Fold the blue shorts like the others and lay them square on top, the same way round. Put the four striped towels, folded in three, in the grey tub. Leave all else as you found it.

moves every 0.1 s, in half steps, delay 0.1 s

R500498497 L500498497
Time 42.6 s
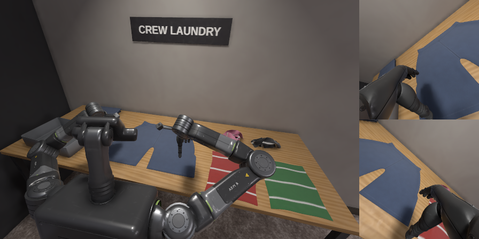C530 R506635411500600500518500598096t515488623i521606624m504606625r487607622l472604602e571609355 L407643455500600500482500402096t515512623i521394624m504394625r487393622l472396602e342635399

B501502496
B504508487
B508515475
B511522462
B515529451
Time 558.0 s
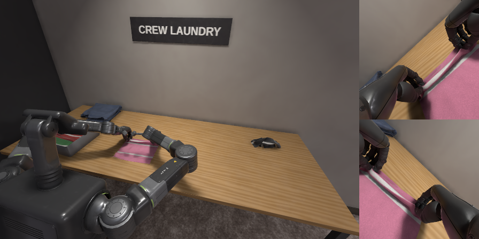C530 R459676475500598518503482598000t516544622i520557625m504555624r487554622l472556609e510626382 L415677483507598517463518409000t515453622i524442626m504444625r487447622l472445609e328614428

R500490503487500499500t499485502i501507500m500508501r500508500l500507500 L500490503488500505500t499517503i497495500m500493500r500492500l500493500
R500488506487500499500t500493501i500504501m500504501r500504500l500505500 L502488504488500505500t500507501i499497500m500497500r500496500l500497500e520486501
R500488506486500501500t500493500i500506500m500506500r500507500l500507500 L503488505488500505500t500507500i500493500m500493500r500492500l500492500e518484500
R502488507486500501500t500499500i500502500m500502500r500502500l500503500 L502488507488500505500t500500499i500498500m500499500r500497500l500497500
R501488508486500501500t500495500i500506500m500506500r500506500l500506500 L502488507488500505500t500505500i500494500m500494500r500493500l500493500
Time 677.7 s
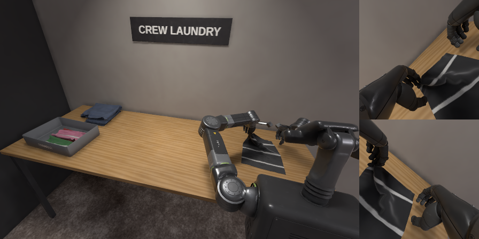C530 R668662463501600507520493598038t515520625i521573625m504573625r487574622l472575609e706615368 L624662478504600505453507412038t515480625i521427626m504427626r487426622l472424609e538610420

R463500430500504500500 L467500434502504501500e452488488
R463500430500504497500 L470500434502504501500
R464500429 L473500434
R465502427500502500500 L473500434500502500500
R470502428500502500500 L474500435
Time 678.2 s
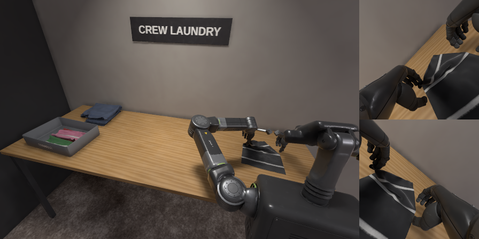C530 R658663446502600509523491597038t515520625i521573625m504573625r487574622l472575609e711612363 L616663461504600507451508413038t515480625i521427626m504427626r487426622l472424609e525608417

R474502432500502500500 L479502436500502500500e471494488
R477504435 L480506438
R482514439 L483514440
R483528443e504502495 L485526444
R487534451e504508498 L487534451
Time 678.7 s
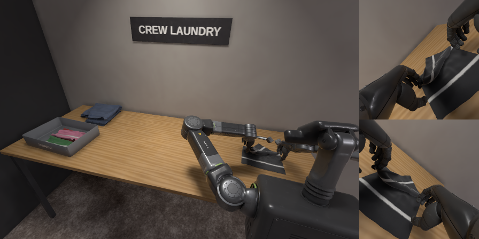C530 R652664428502600509524490596038t515520625i521573625m504573625r487574622l472575609e713611360 L611664445505600508450509414038t515480625i521427626m504427626r487426622l472424609e517608414

R490532462e502512501 L489534461
R494528471 L492528469
R496520478 L496518478
R496510486 L498508487
L500502494
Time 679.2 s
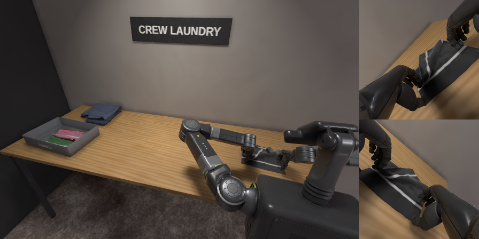C530 R649672419502600509524491597038t515520625i521573625m504573625r487574622l472575609e714613360 L608672436505600508450509414038t515480625i521427626m504427626r487426622l472424609e515612414

hold
hold
hold
L503492505
L505484512
L510476522501498498500e510486501
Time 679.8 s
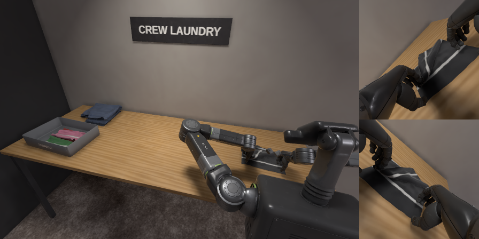C530 R649673419502600509524491597038t515520625i521573625m504573625r487574622l472575609e714614360 L608673436505600507450509414038t515480625i521427626m504427626r487426622l472424609e515612414

L513472530e513480501
L517470541503496500500e520484504
L519470548503496500500
L522478554
L524484555501496498500
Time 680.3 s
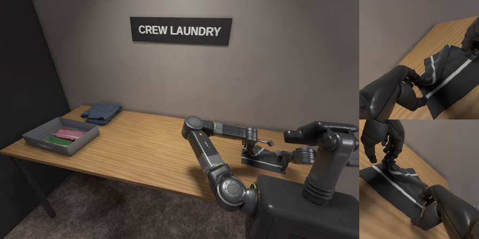C530 R649673419502600509524491597038t515520625i521573625m504573625r487574622l472575609e714614360 L612666446505600509452510413038t515480625i521427626m504427626r487426622l472424609e519608415

L524494555
L524496555500496500500
L525500556e538502512
L525500554501498498500e539500510
L522500551503498500500
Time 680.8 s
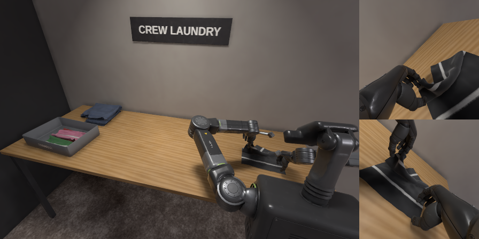C530 R649673419502600509524491597038t515520625i521573625m504573625r487574622l472575609e714614360 L618665461505600508454509412038t515480625i521427626m504427626r487426622l472424609e527609418

L519502543
L515502532501498498500
L510500522
L505498510
hold
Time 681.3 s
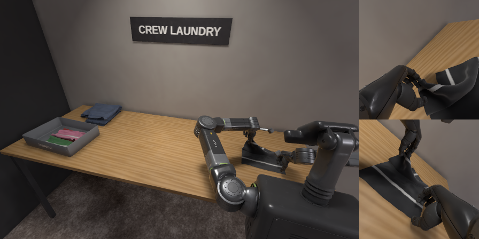C530 R649673419502600509524491597038t515520625i521573625m504573625r487574622l472575609e714614360 L623666471505599509455510411038t515480625i521427626m504427626r487426622l472424609e534611420

hold
hold
Lt509495500i500492500m500497501
Lt535479495i502474498m500484503r499491501l500498500
Lt551458481i504451487m500450497r498470500l496488498
L498498499t542442464i505445476m500433483r497451492l492472491
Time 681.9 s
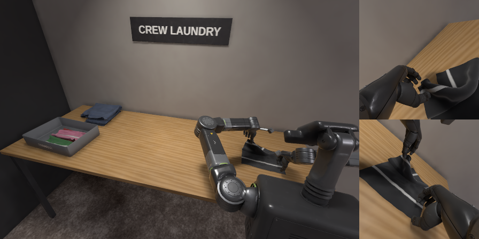C530 R649673419502600509524491597038t515520625i521573625m504573625r487574622l472575609e714614360 L623666472505599509456511411041t538469624i522409625m504416628r487421623l472423609e535611420

Lt508437455i503461478m501445477r496443477l490464483
Lt489455467m501474484r498465481l493470482
Lt489478483i501492492m500490491r499484488l497485489
Lt493493496i501498498m500499500r499494494l499492493
Lt495504506i502508508m500532517r500514510l499501501
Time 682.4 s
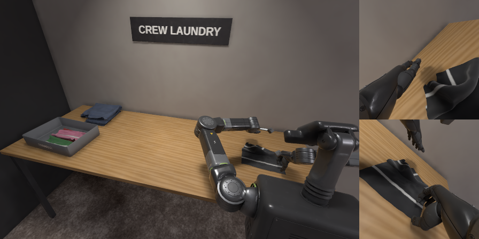C530 R649673419502600509524491597038t515520625i521573625m504573625r487574622l472575609e714614360 L623666472505599509456511411028t559399576i526360600m504351607r483360603l462382590e535611420

Lt490513514i502517515m500588509r504568516l504534515
Lt483520516i502528519m501603466r507601483l513574501
Lt479518511i501521513m501568442r506581448l516575468
Lt485511506m501523454r503534442l507545451
Lt492504501i500505502m500502483l505510467
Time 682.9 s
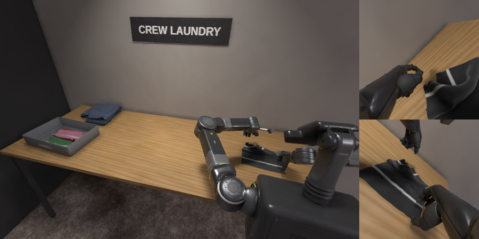C530 R649673419502600509524491597038t515520625i521573625m504573625r487574622l472575609e714614360 L623666472505599509456510411000t540416593i529385619m505459585r489459590l473452591e535611420

Lt499503501m500500493l503498489
Lt500502501m500499495l501499496
Lt500505505i499500501m500500499l501500498
Lt500524521i497501501m500503515r500503509l501502501
Lt491558532i494503503m499481548r499498535l502504521
